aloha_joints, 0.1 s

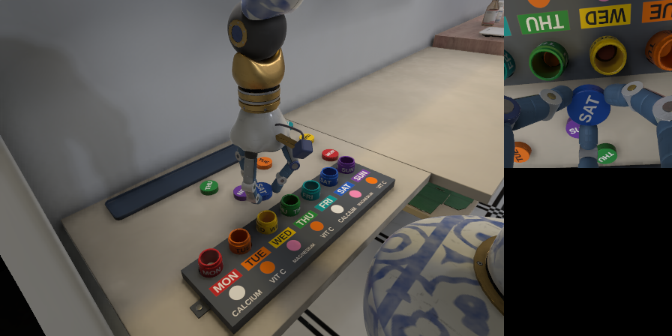R joints -16 23 -9 122 6 34 -52, 437 57 72, 1 1 -100, 58 81 1, 32, tips 0 -23 146, 22 12 146, -21 13 146. Torso joints 511. Base. Camera 132 347 395, 62 -55 -56, -69 -72 -5
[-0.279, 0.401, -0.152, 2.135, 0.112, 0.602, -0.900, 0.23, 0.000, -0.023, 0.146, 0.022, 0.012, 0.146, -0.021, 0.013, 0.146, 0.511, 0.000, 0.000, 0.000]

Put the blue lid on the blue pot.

[-0.143, 0.380, -0.148, 2.177, 0.105, 0.590, -1.073, 0.12, 0.000, -0.012, 0.141, 0.005, 0.003, 0.139, -0.004, 0.003, 0.138, 0.511, 0.000, 0.000, 0.000]
